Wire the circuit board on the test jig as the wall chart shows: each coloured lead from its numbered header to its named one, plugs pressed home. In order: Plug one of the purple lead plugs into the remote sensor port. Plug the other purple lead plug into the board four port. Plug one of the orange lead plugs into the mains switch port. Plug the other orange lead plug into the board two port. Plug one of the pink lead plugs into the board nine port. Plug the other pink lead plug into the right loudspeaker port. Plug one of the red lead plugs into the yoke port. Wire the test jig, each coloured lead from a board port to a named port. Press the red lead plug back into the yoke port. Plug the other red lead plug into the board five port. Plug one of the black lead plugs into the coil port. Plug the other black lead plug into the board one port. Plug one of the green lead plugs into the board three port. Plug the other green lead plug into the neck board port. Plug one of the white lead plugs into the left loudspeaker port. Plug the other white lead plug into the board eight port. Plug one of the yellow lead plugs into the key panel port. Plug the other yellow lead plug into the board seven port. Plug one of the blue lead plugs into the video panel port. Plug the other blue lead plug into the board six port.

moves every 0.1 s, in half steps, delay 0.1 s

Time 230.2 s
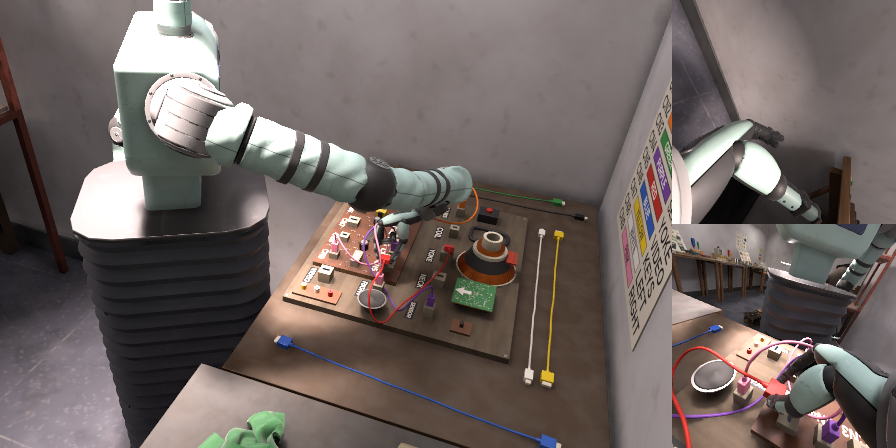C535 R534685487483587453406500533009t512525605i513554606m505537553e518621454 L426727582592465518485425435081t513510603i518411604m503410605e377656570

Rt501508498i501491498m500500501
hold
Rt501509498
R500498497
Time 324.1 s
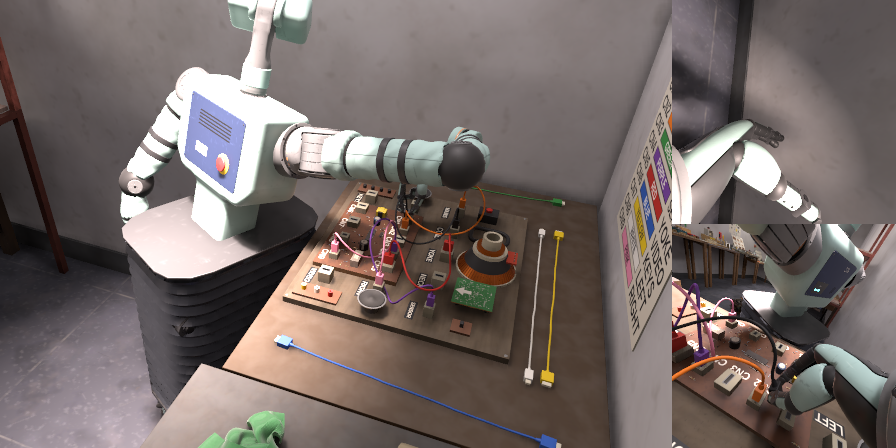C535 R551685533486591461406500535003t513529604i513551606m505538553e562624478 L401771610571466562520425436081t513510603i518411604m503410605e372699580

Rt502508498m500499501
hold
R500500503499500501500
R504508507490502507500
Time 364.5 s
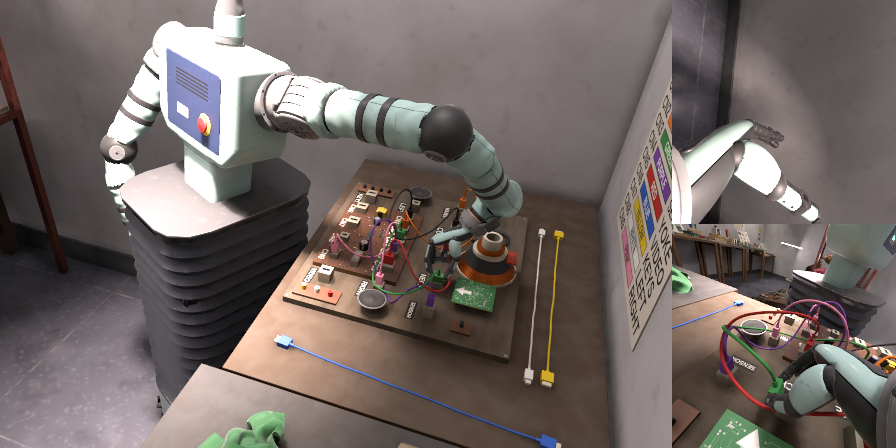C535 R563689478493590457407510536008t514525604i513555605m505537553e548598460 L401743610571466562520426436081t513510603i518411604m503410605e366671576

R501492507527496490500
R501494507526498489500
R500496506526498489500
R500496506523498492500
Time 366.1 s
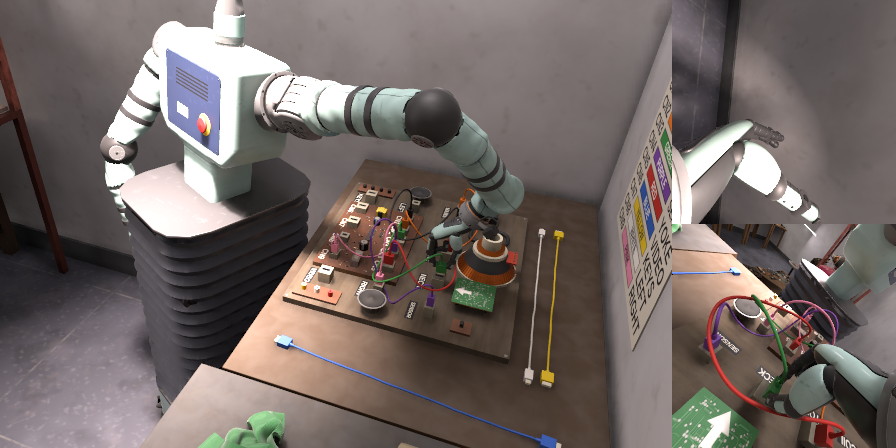C535 R564686483505599486407510536008t514525604i513555605m505537553e542591456 L401743610571466562520426436081t513510603i518411604m503410605e367671576

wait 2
R501498504491500508500
R501498507486498517500
R503500506483498520500
R503500506483500520500
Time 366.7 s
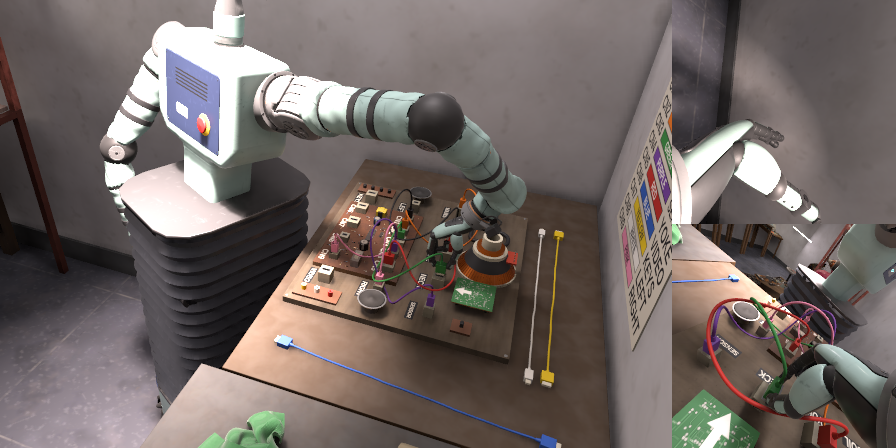C535 R564686484497598480406504535008t514525604i513555605m505537553e546595459 L401743610571466562520426436081t513510603i518411604m503410605e367671576

R501500504490500513500
R500502503e508506509
R499504501e506502506
R499504501e503502503
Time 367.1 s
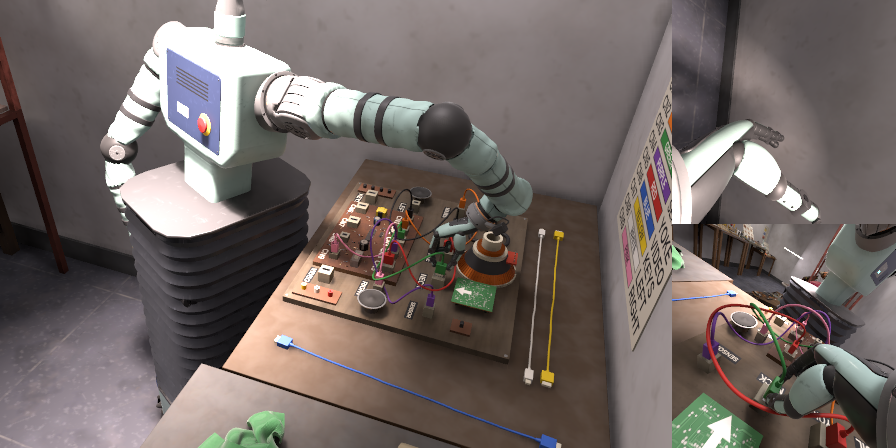C535 R565687484489596474406499535008t514525604i513555605m505537553e548598461 L401743610571466562520426436081t513510603i518411604m503410605e367671576

R497504500e503502503
hold
hold
hold
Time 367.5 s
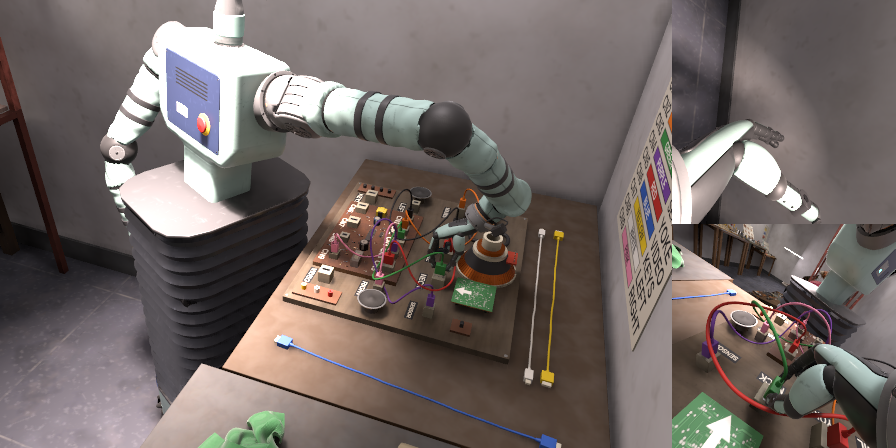C535 R564688484489596474406499535008t514525604i513554605m505537553e548598461 L401743610571466562520426436081t513510603i518411604m503410605e367671576

Rt501521492i503479492
R499500499500502500500t503531486i505470485
R500502497503502500500
R500506497506500500500i506470485
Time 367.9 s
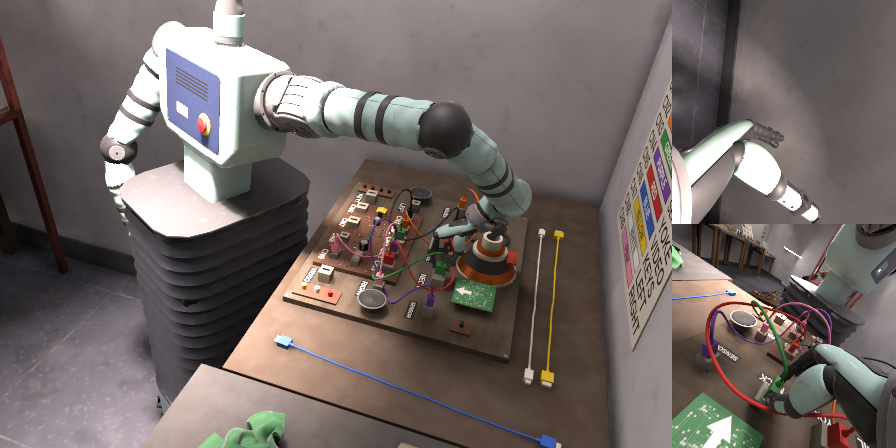C535 R565688484489596475407499536007t514526604i513554605m505537553e548598461 L401743610571466562520426436081t513510603i518411604m503410605e367671576

R499508499501500499500t503531485
R497510500494502497500i506469485
R500512500494500503500
R503512500498500513500
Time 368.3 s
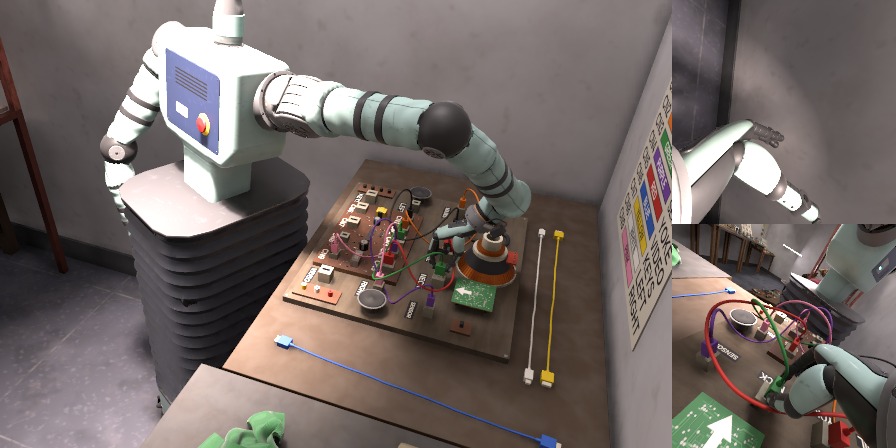C535 R565689484489596473407499536007t514527604i513554605m505537553e549599462 L401743610571466562520425436081t513510603i518411604m503410605e367671576

R503512497503502514500
R503514494508502509500
R497514494508500500500
R493512496503500492500
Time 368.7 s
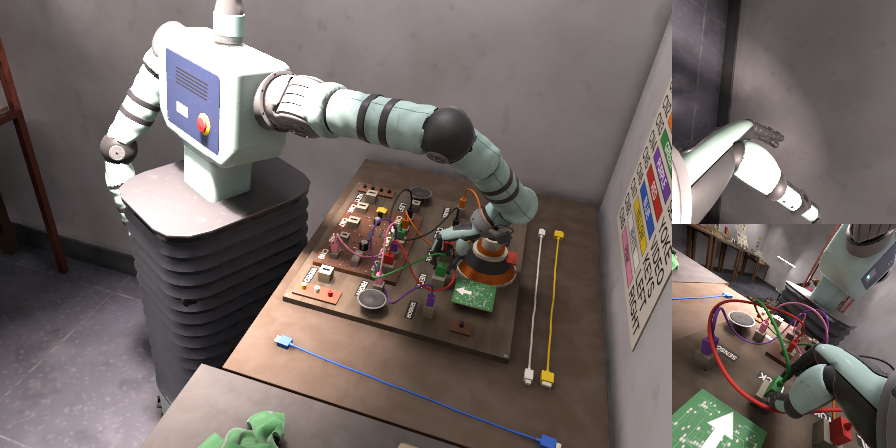C535 R565690484483596477407492537006t514527604i513555605m505537553e550601463 L401743610571466562520425436081t513510603i518411604m503410605e367671576

R493512498496500487500
R496512501492498491500
R499512501493498501500
R501512501497498508500
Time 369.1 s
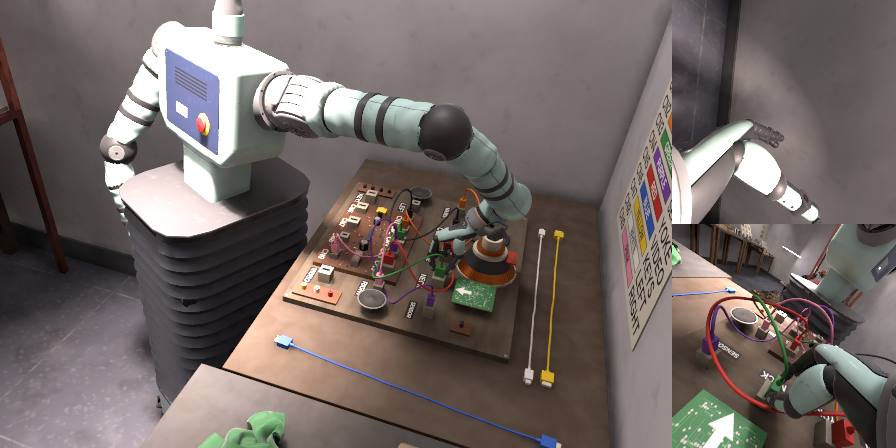C535 R565690484488595473407498536007t514527604i513554605m505537553e550600462 L401743610571466562520425436081t513510603i518411604m503410605e367671576

R501512499501498504500
R499512499504500499500
hold
hold
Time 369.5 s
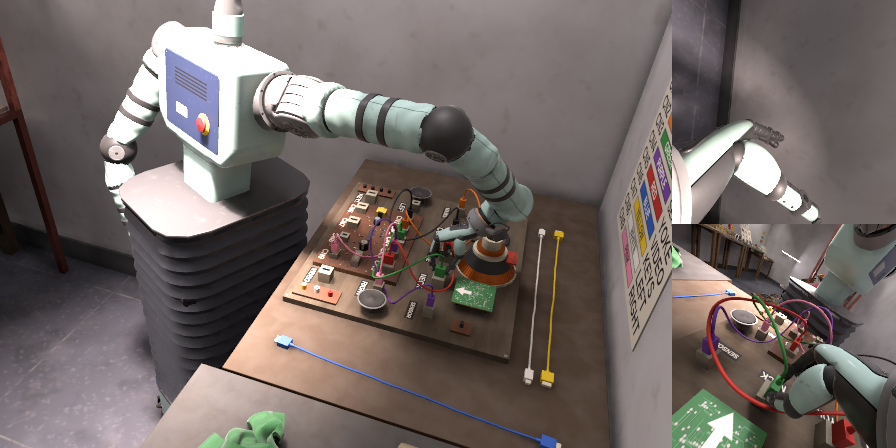C535 R565690484487596474407496536007t515527604i513554605m505537553e550600462 L401743610571466562520425436081t513510603i518411604m503410605e367671576

R499506499i506469484
R499502501t501523491i504476490m500500502
R499500501t499507498i501491497m500500503
R499496501499500499500t498496501i499502500m500499507
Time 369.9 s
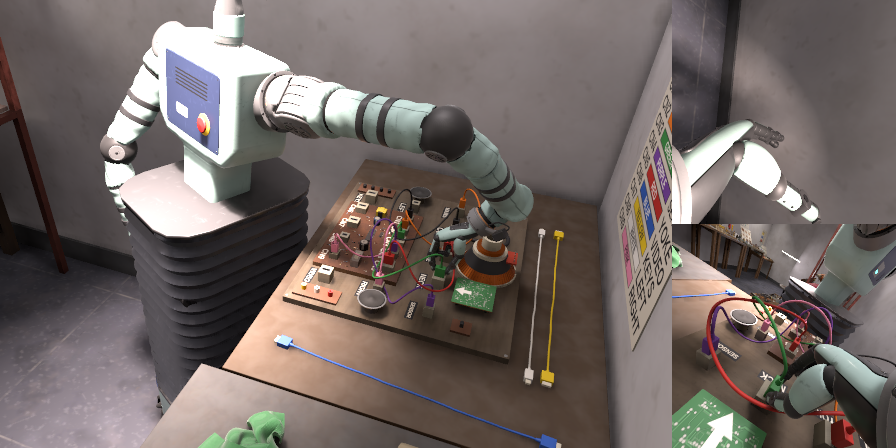C535 R565690484486596474407496536007t515526604i514555605m505537554e550600462 L401743610571466562520426436081t513510603i518411604m503410605e367671576

R501482504t498494501i499503500m500499507
R511462506501500501500t498495500i500503500
R535436508m500500502
R556416506t499499500m500500502
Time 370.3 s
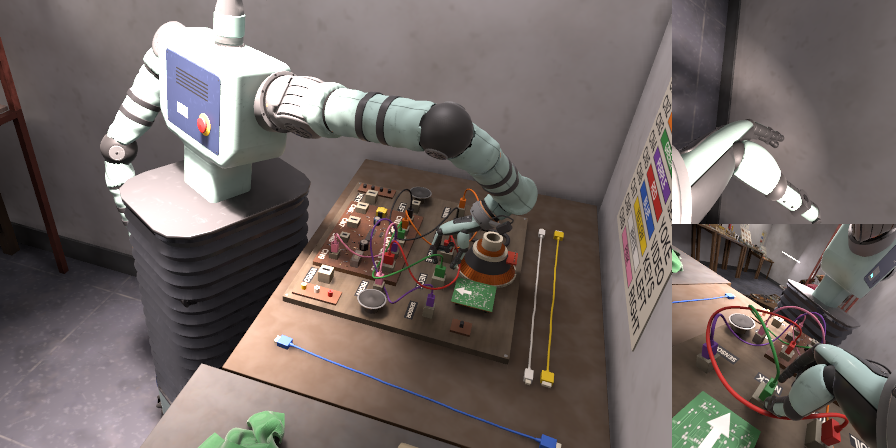C535 R569682485486596475407496535014t513521604i513559605m505536561e549597462 L401743610571466562520426436081t513510603i518411604m503410605e366671576

R564406497i500499500
R560404484501494499500
R539406474506474497500m500501500
R515410469513454496500
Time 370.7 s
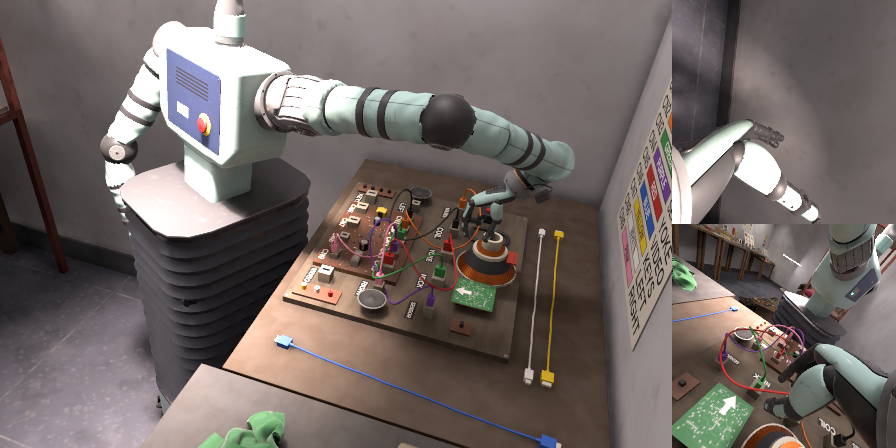C535 R581662481490597476404496527014t512520605i513558605m505536562e548593462 L401743610571466562520426436081t513510603i518411604m503410605e367671576

R506426463517442497500
R509444458518434499500
R512462455518432502500
R513474454517432503500
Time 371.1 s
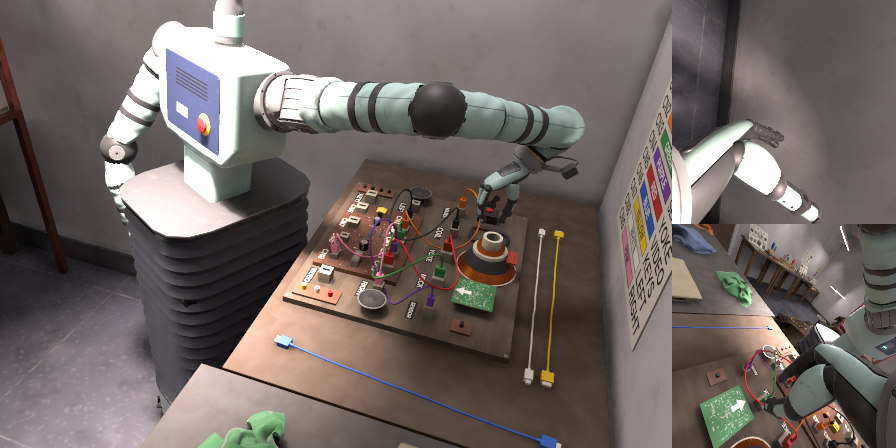C535 R584649473499599488402497480014t512520605i513558605m505537562e543588459 L401743610571466562520426436081t513510603i518411604m503410605e367671576

R513482454517430506500
R513490454517430509500
R513502454515432510500
R515512452513432513500
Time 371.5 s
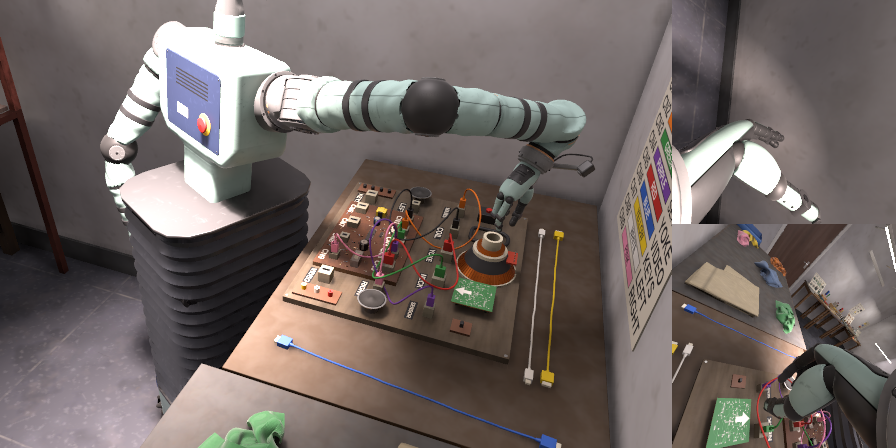C535 R587648462496600501426498433014t512520605i513558605m505537562e539586456 L401743610571466562520426436081t513510603i518411604m503410605e367671576

R516514454511432514500
R518512455510432516500
R516512454508430517500
R516512454505430517500
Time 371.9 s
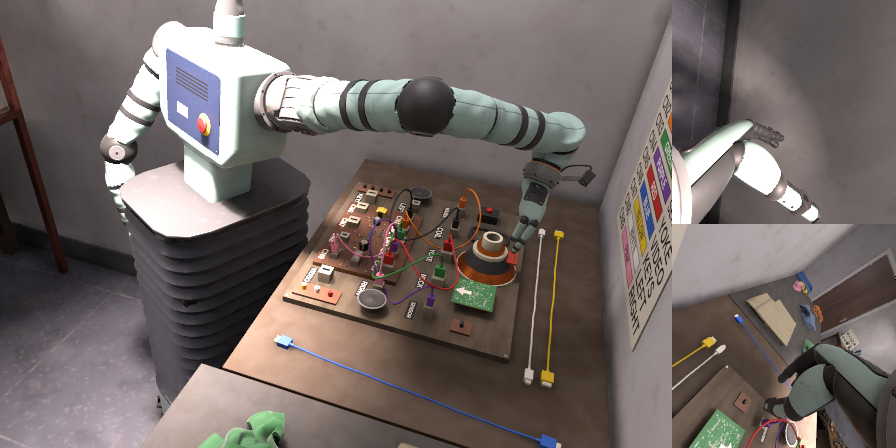C535 R590651453483598504463498407014t512520605i513558605m505537562e538585455 L401743610571466562520426436081t513510603i518411604m503410605e367671576

R516514456503432517500
R516516459501432518500
R516524459498432518500e487502490
R513534459496432518500
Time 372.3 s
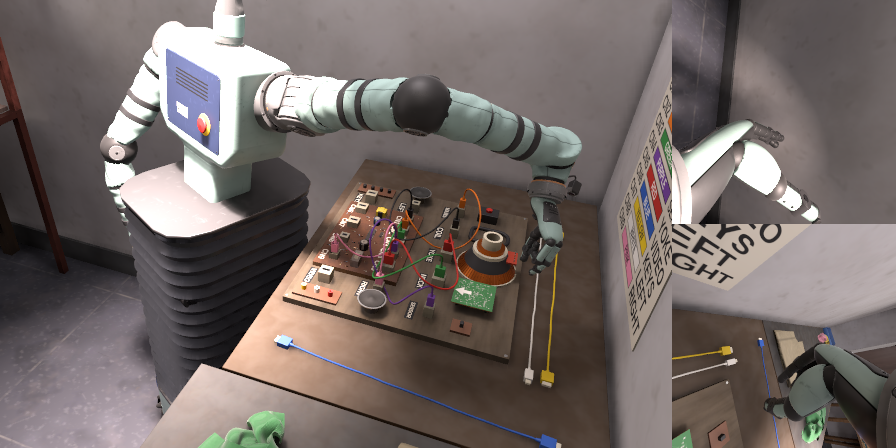C535 R594656442467594491521498402014t512520605i513558605m505537562e536585453 L401743610571466562520426436081t513510603i518411604m503410605e366671576

R513546462493432518500
R513558462491432517500
R513566465490434515500
R512568466487434513500
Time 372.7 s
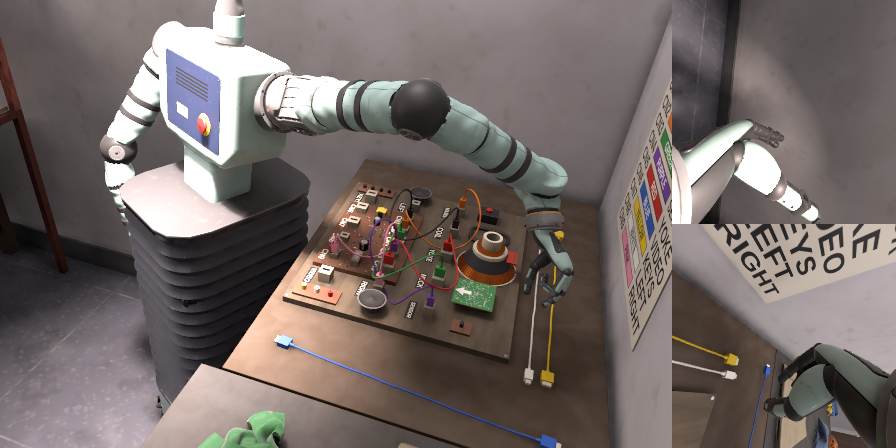C535 R597668433464587468566499425014t512520605i513558605m505537562e536586453 L401743610571466562520426436081t513510603i518411604m503410605e366671576

R509570469486434511500
R506572472486438508500
R502568482489454506500
R499560493494470503500
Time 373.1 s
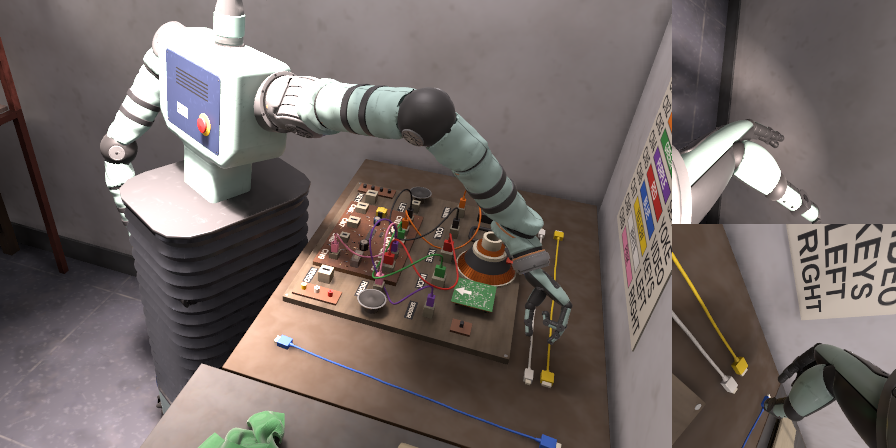C535 R599683426476580446591500459014t512520605i513558605m505537562e540591455 L401743610571466562520426436081t513510603i518411604m503410605e366671576

R499540499499484501500
R500518500
R500506500
hold
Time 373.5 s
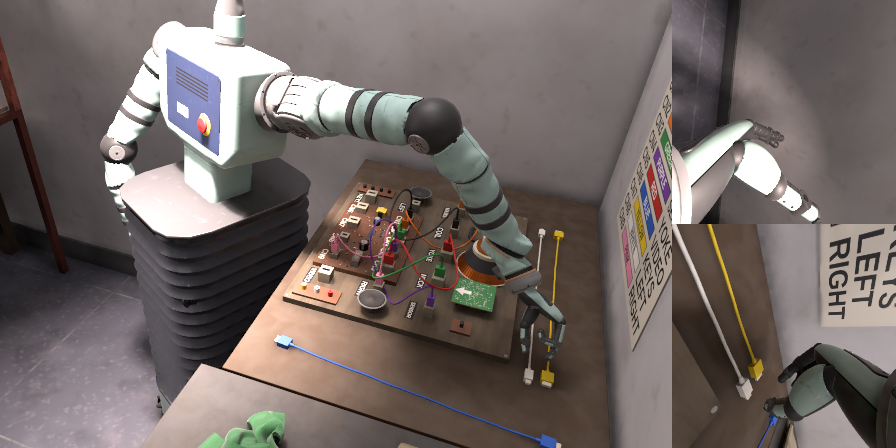C535 R599690425479580443594500466014t512520605i513558605m505537562e542594456 L401743610571466562520426436081t513510603i518411604m503410605e366671576

hold
hold
R498512513499502499500t500504499i500497499
R500528523t501511497i501490497m500500499
R503534523500502500500t500504499i500497499m499500500
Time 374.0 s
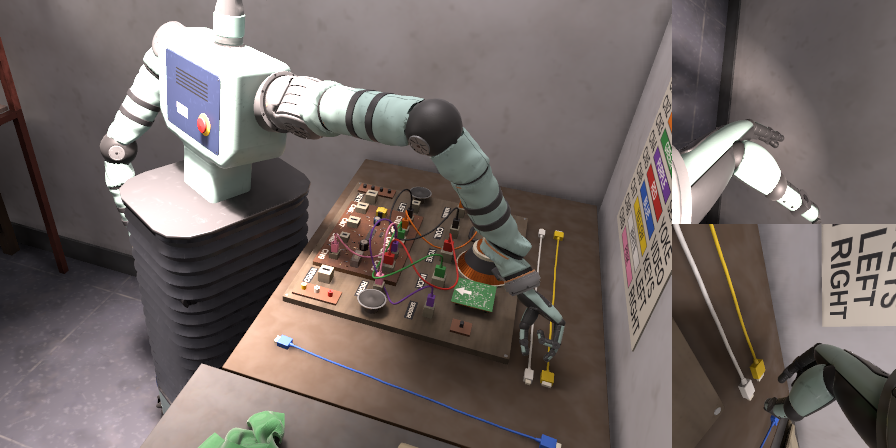C535 R599692426479580443594499465011t512522604i513556605m505537562e544597457 L401743610571466562520426436081t513510603i518411604m503410605e366671576

R503538517t501510498i501491498m500500499
R501534507t502517494i503485494m500500497
R497526497t502518493i503483493
R493516490t499489503i498511504m500500502e510512510
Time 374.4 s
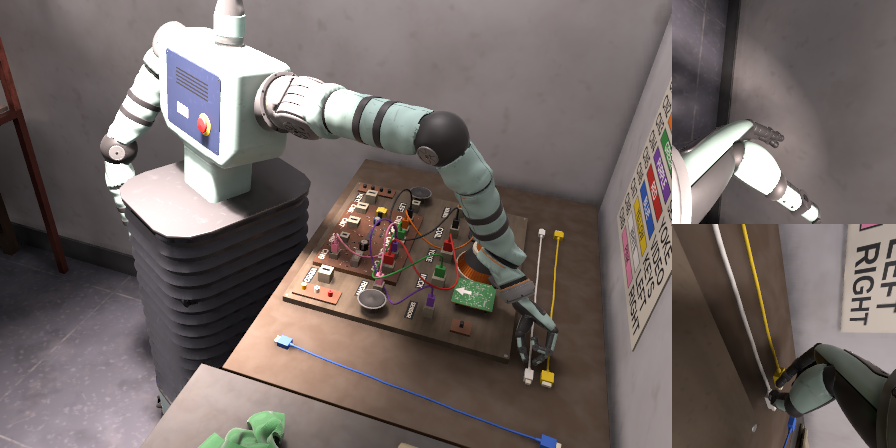C535 R600701429479580444593500464000t514536601i515544601m505537560e548602460 L401743610571466562520426436081t513510603i518411604m503410605e366671576

R492506483
R493502484i497515504
R493502484t500493501i497515503
R497504489i497514502
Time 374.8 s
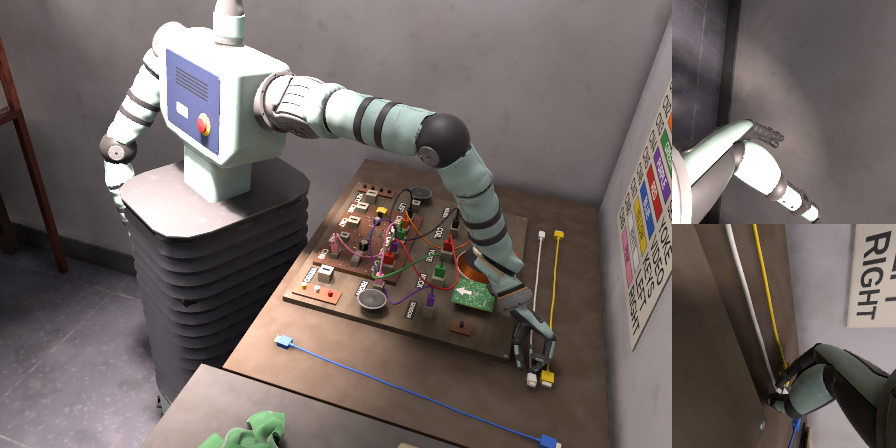C535 R598702426479580444593499464007t512525604i513551604m505537562e548603460 L401743610571466562520425436081t513510603i518411604m503410605e366671576

R499504493i498512502
Ri498511502
hold
hold
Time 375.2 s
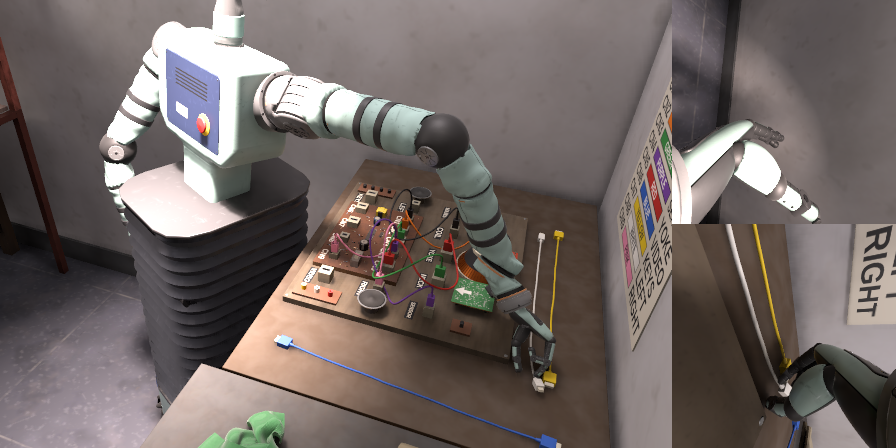C535 R598702425479580444593499464011t512523604i512556605m505537563e548603460 L401743610571466562520425436081t513510603i518411604m503410605e366671576

Rt501499501
Ri499508501
hold
Ri499507501
R499504496
R497502494t502499500
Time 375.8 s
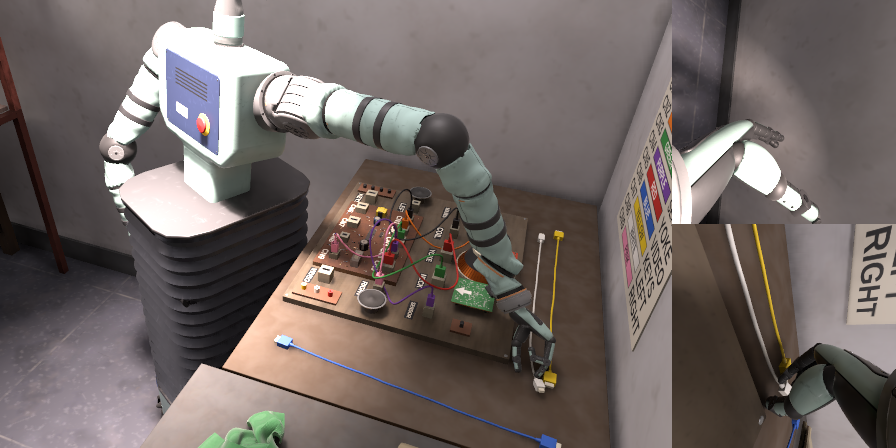C535 R598702425479580444593499464012t512523605i512557606m505537563e548603460 L401743610571466562520425436081t513510603i518411604m503410605e366671576

R492502491
R486502488i500505501
R485502487i500503500
R483502486i501500500
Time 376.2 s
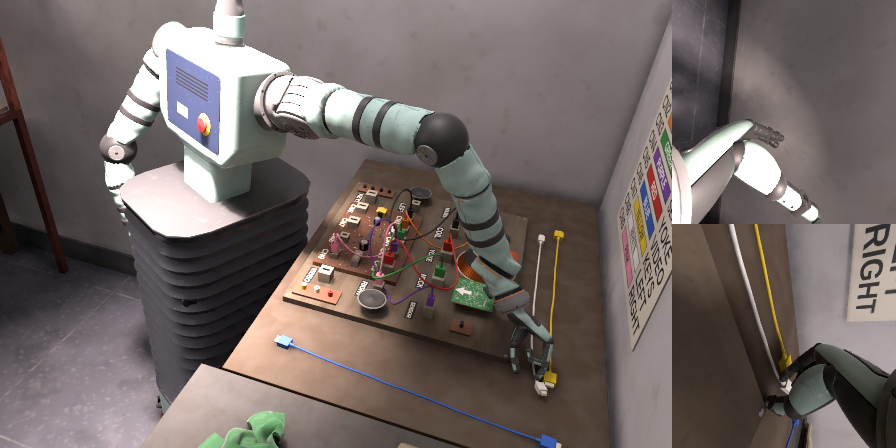C535 R596702424479580444594499465014t513523604i512562606m505537563e547602459 L401743610571466562520425436081t513510603i518411604m503410605e366671576

R485500487i501498500
R490496493i501496500
R493486496500498500500i500495499
R497464494503492500500t499500500i500494499
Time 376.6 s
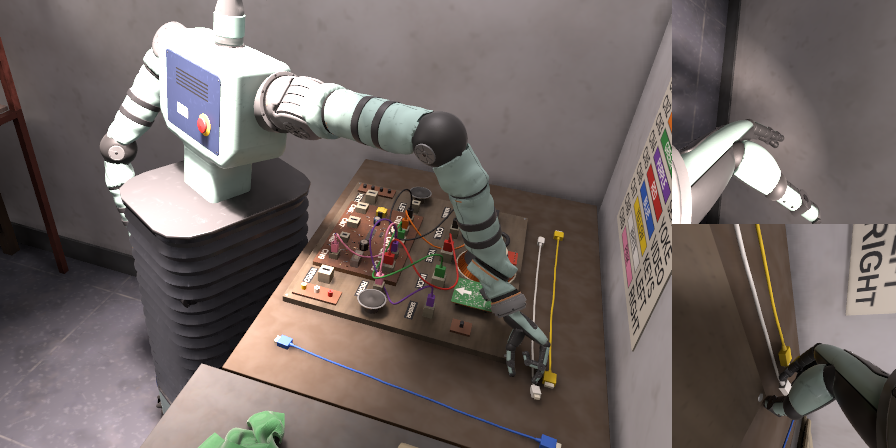C535 R594701422480580444594499465014t514522605i512560606m505537562e546600458 L401743610571466562520426436081t513510603i518411604m503410605e366671576

R503450489507486499500t499501500
R512452478513478496500
R516464471513476496500
R512478478509484497500
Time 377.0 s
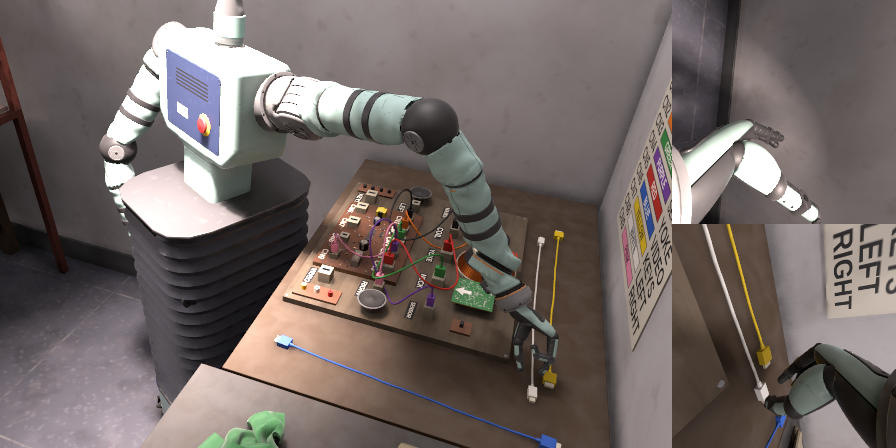C535 R596692417489584447598500479011t513523605i512556605m505537562e540592454 L401743610571466562520426436081t513510603i518411604m503410605e366671576

R504488490504492499500
hold
R500496500
R499496501500500500500
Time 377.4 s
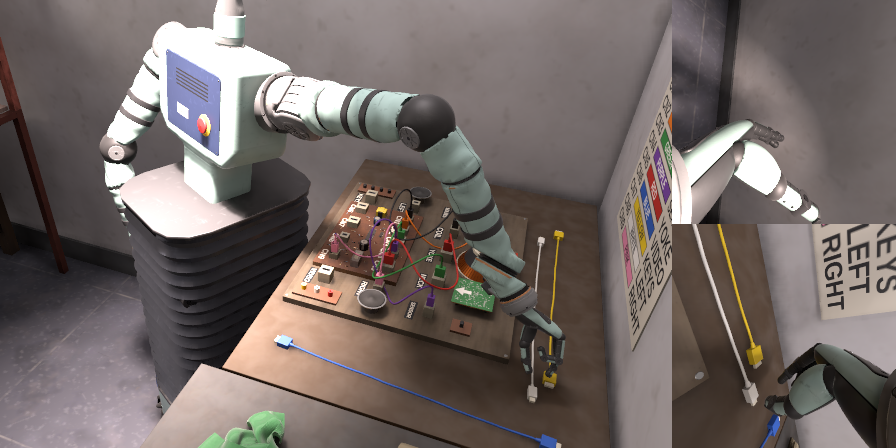C535 R597691416492586449599499483011t513523605i512556605m505537562e539592453 L401743610571466562520426436081t513510603i518411604m503410605e366671576

hold
R501500501497502500500t499498500i500501500
R501506501489506503500
R500510500480512505500t500498500
R500516500474516508500
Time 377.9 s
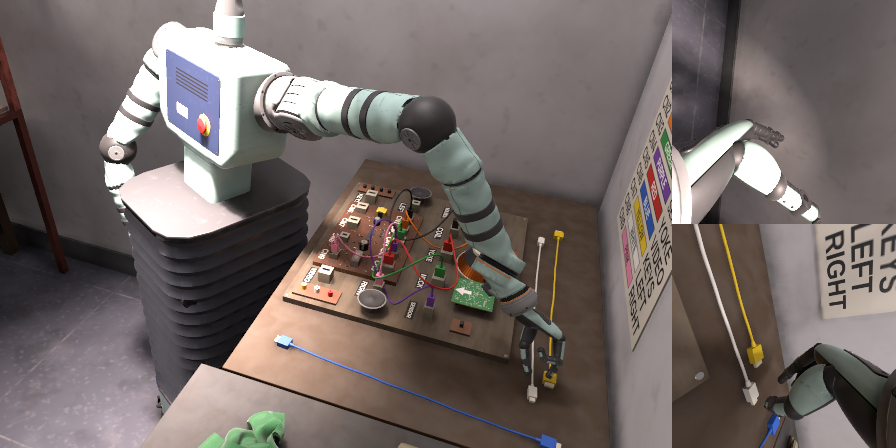C535 R597692416489582444598500480013t512521605i512557605m505537562e541594455 L401743610571466562520426436081t513510603i518411604m503410605e366671576

R499518501472518508500
R499512501480512505500
R499510501489506503500
R497528500
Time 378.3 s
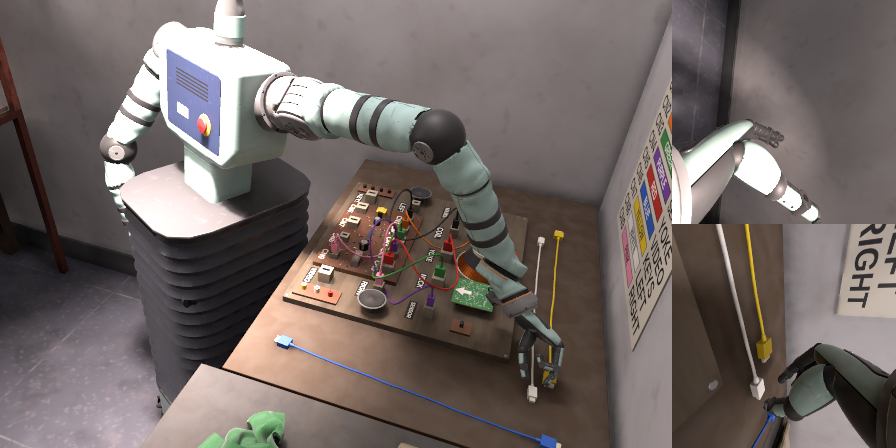C535 R597696415479572434595500470014t513521605i513557605m505537562e546601458 L401743610571466562520426436081t513510603i518411604m503410605e366671576

R499540501
R500528503
R500512503
hold
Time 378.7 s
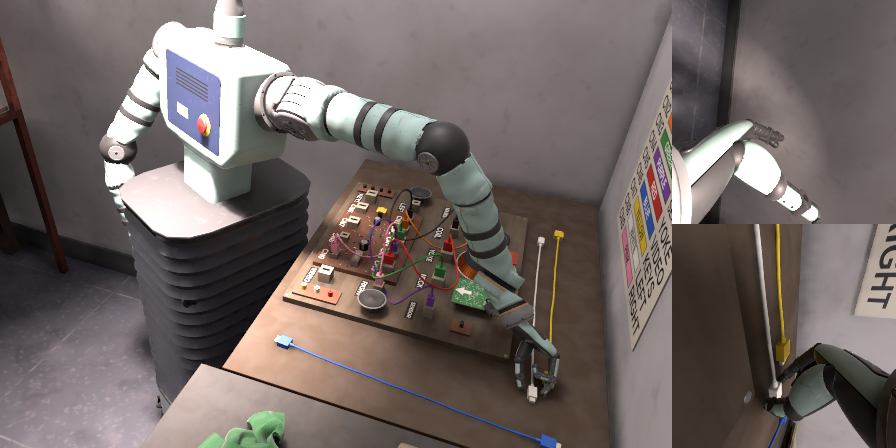C535 R597702415478571433595500469014t512520605i512557605m505537562e548606460 L401743610571466562520426436081t513510603i518411604m503410605e366671576

R499502501
Rt502500500i501500500
hold
Rt502505500i501495500
hold
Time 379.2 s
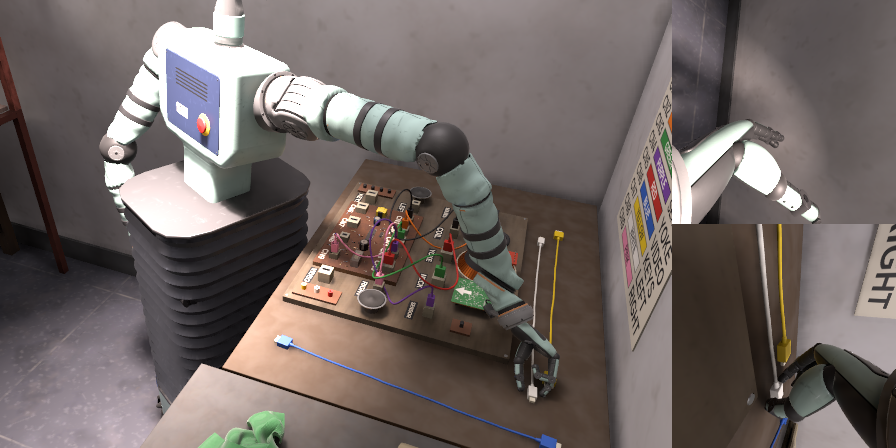C535 R597702415478571433595500469014t511521605i512558606m505537562e549606460 L401743610571466562520426436081t513510603i518411604m503410605e366671576

Ri501494500
Rt501506500i501492500
Ri501492499
Rt501505500i501490499
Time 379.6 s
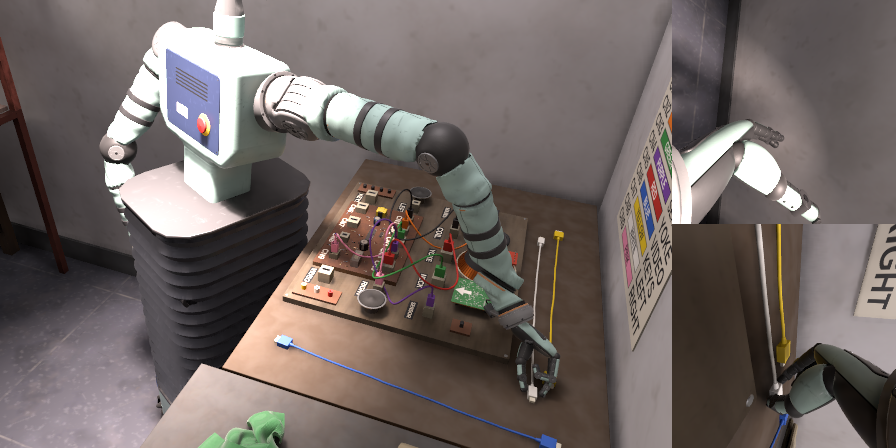C535 R597702415478571432595499469007t512527605i512556607m505537562e549606460 L401743610571466562520426436081t513510603i518411604m503410605e366671576

Rt501506500i502489499
Ri502489499
Rt501503499i502491498
Rt501507497i502486495m500500499
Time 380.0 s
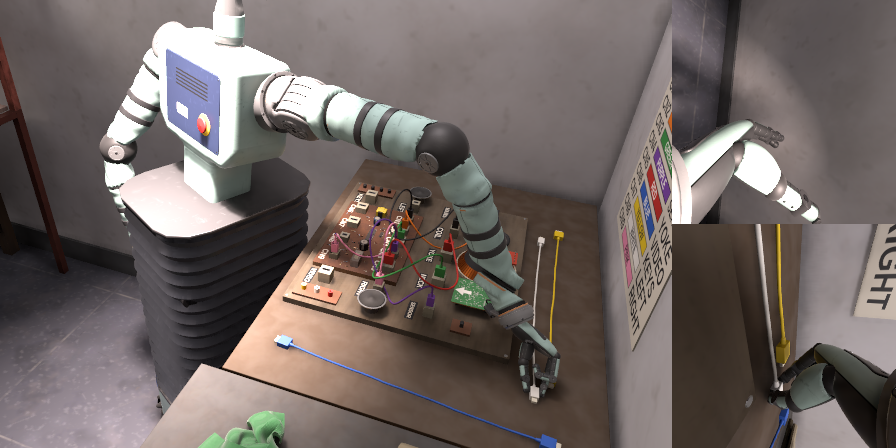C535 R597702415479571432595499469003t512529605i512554608m505537562e549606460 L401743610571466562520426436081t513510603i518411604m503410605e366671576

Rt502512495i503481493m500500497
Rt502514495i504479493
R496500501m500500497
R496492501m500500497
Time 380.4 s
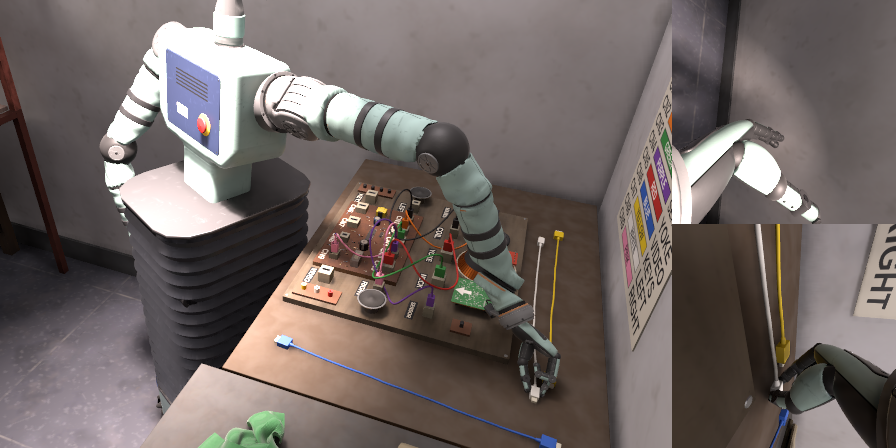C535 R597702415479570432595499469002t512531604i514553607m505537559e548606460 L401743610571466562520426436081t513510603i518411604m503410605e366671576

R496478504
R496450510501502501500t502512496i501482493m500500497
R493424518503506500500t502509497i499487495
R487404527504512499500m500500498
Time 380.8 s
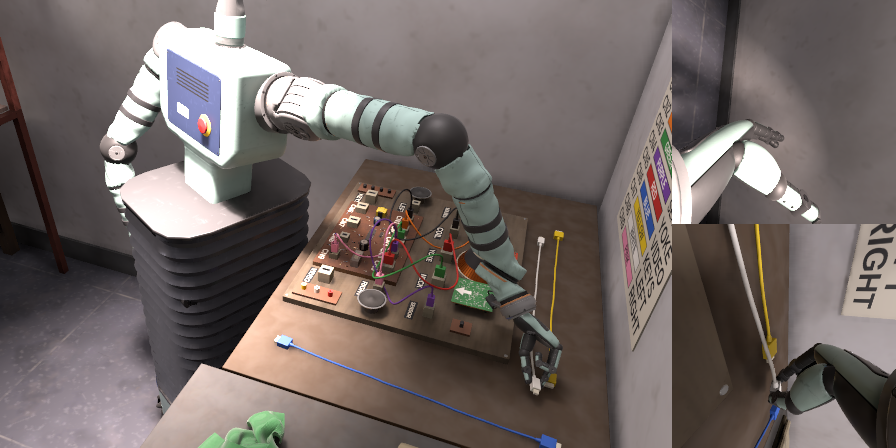C535 R596692417477571434595500467002t511529605i516550607m505537556e544598457 L401743610571466562520426436081t513510603i518411604m503410605e366671576

R488396534506518497500t503512496i499487495m500500498
R488410537509524497500t504515495i501486495m500500498
R491434534510526499500t504516495i502485495
R497460523506518500500m500501498
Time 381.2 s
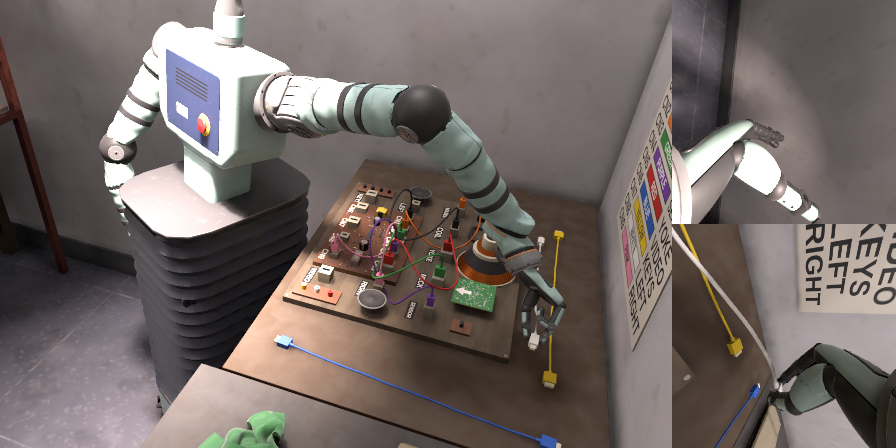C535 R594674424469576442588500453003t513528605i513550606m505537554e536587453 L401743610571466562520426436081t513510603i518411604m503410605e366671576

R500480511503510500500t502516495
R498490507t500512496i502486495
Rt500508498i502490497
R499496501t500507498m500499501
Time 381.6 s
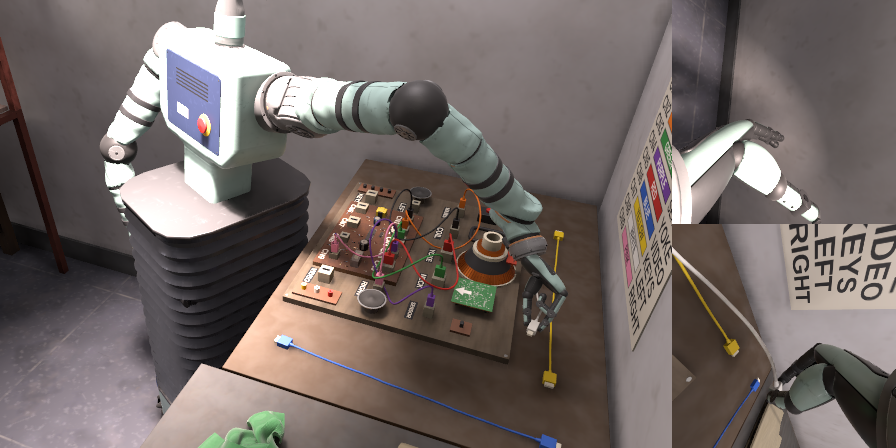C535 R594672426467576445586501449004t514528605i513551606m505538552e535586452 L401743610571466562520426436081t513510603i518411604m503410605e366671576

Rt500509497i501491497
Rm500500502
R499498501m500500501e503500500 L500494503e503496500
Re508498500 L500486503e501488499
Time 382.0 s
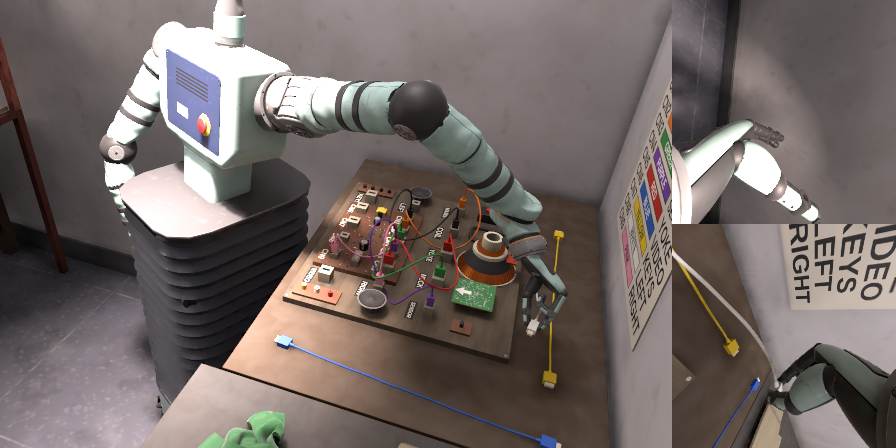C535 R594672426466576445586501449003t513528605i513551606m505538554e535586452 L401743610571466562520426436081t513510603i518411604m503410605e366671576

R500498503e511492503 L499478501e500480497
Re515490504 L500472500e497474497
R499498501e517488506 L500466500501500499500e497470497
Re518486507 L499464501e496466496
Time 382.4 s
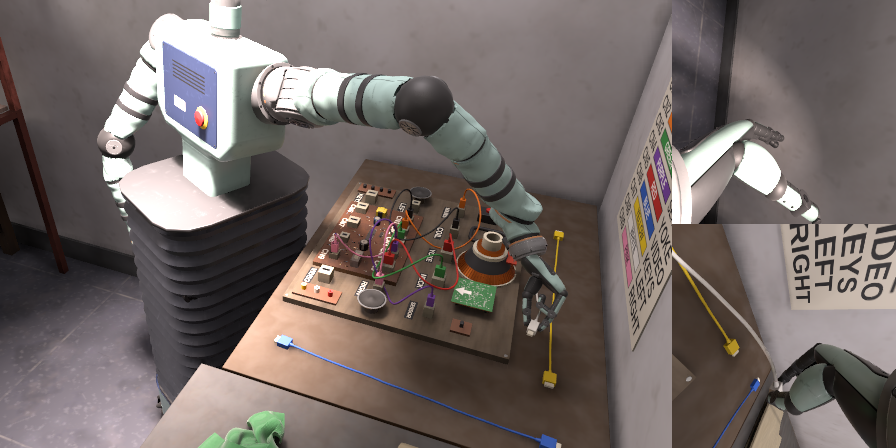C535 R594672426467576445586501449003t513528605i513551606m505537554e538583453 L401737610570465562519426436081t513510603i518411604m503410605e365665575

Re517486509 L499464501e496464496
R500496503499500499500e517486509 L499464501e497464497
Re513490507 L499468501e497468497
R500496503e510492504 L499476501e497476497
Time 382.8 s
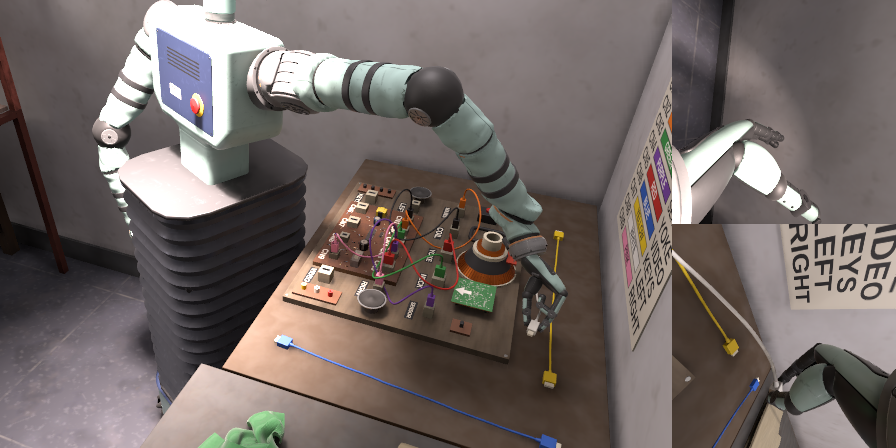C535 R594672425467576444586500449003t513528605i513551606m505537554e541580455 L401729610570465562519426436081t513510603i518411604m503410605e364658574

Re507494504 L501484501499500501500e497482500
L500490500e497490500
L499496501e499496499
hold
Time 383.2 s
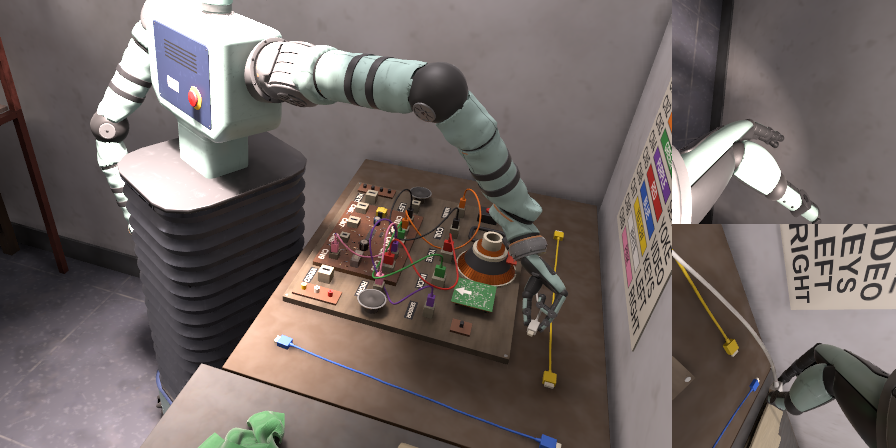C535 R594672426467576444586500449003t513528605i513551606m505537554e542580455 L401727610571466562520426436081t513510603i518411604m503410605e364655574

hold
hold
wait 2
R497484508503508497500t499509498m500500501
R494470520507520496500
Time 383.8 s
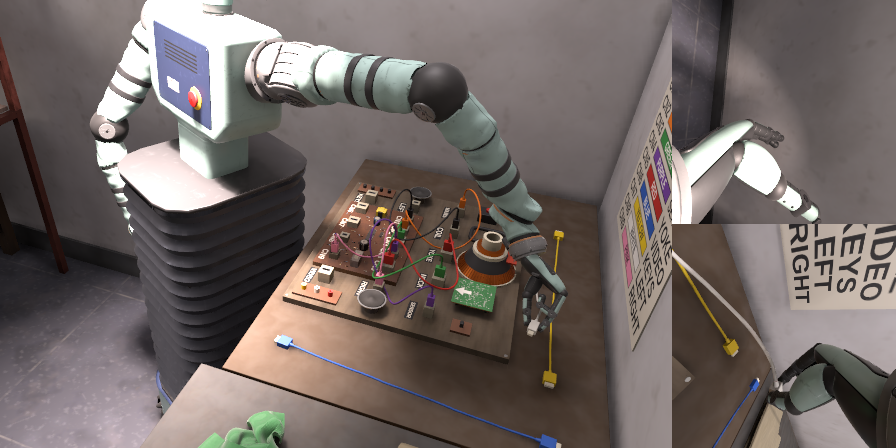C535 R594672426466576445585500448003t513528605i513551606m505537554e542579455 L401727610571465562520426436081t513510603i518411604m503410605e364655574

R494456537510534493500
R492444549511548489500i502490497
R491440559514558486500t501511497i502488497m500500499
R491442562514562483500t501513496i502487496
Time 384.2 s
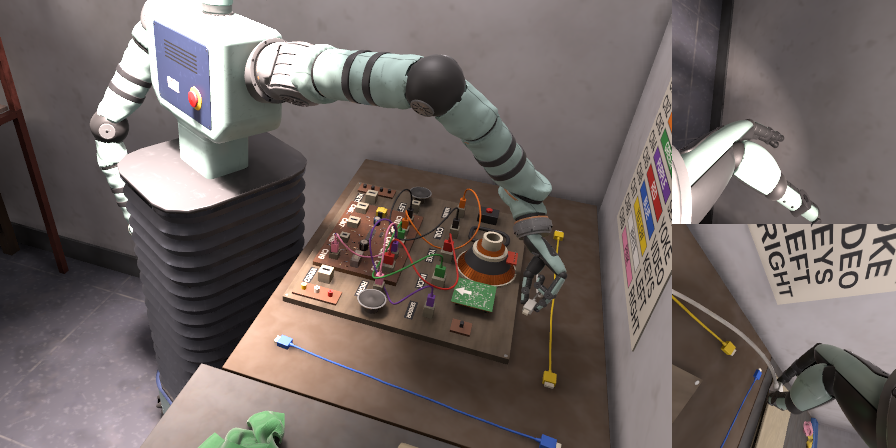C535 R592662435459583463567499425003t512528605i513551606m505537555e540575454 L401727610571465562520426436081t513510603i518411604m503410605e364655574

R489444566513562482500t502514495i502486495m500500498
R491448571510562482500t502515495i502484495
R491452573506564480500t502516494i503483494
R489456575503564480500
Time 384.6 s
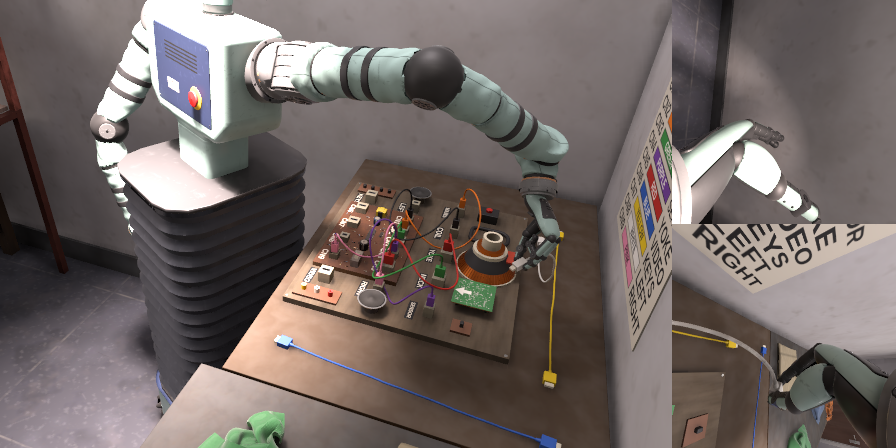C535 R590651450462592490525500403003t512529605i513551607m505537553e540573455 L401727610571465562520426436081t513510603i518411604m503410605e364655574

R488462573502564479500
R488466573499564479500t502515495
R488470573496566479500
R488472573493566479500
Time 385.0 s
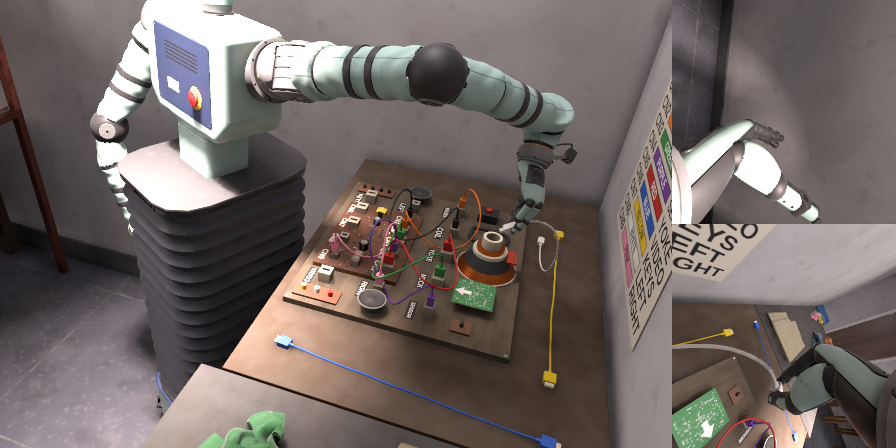C535 R588643466478597506477500403003t512529605i513551607m506537553e542573457 L401727610571465562520426436081t513510603i518411604m503410605e364655574

R488474576490564481500
R486476578488564481500
R485478582485564484500
R482480585483564486500
